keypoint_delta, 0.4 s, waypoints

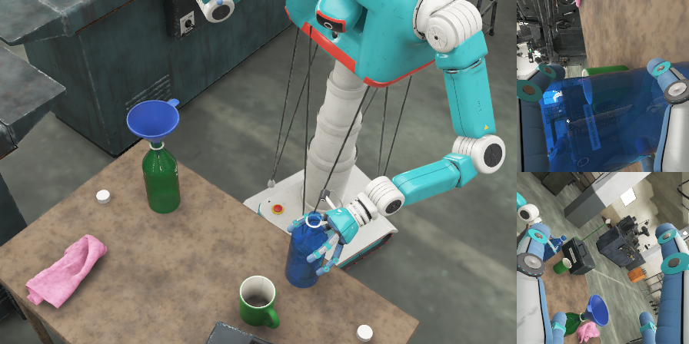R -45 665 1149, 32 7 -94, -93 -15 -33, 126, tips 0 -73 123, 72 0 123, 0 72 123, -72 0 123. L 158 1051 666, -81 39 -43, -9 65 75, 117, tips 0 64 124, 56 0 124, 0 -66 124, -64 0 123. Camera 1167, 4 76 64, 100 -5 0

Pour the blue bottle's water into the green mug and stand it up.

R500500500 L500495500501485481497517518t500490502i481500500m501513503r520500502
